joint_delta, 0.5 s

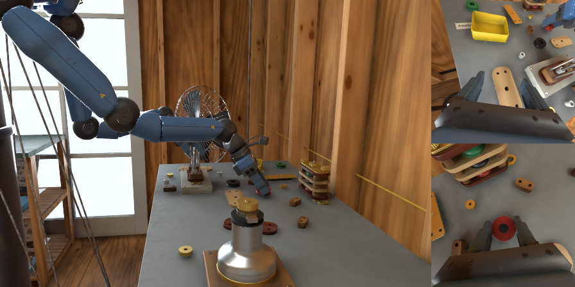R joints -17 35 50 -22 -57 -140, 729 -85 887, 55 -15 -82, -27 -96 0, 49. L joints 23 0 102 40 -76 127, 542 259 926, 60 -43 -68, -52 -85 9, 78. Torso joints 747. Base. Camera 444 -1023 1227, 13 97 -20, 99 -13 0

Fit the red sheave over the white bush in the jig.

R459419763530330430486 B500500500
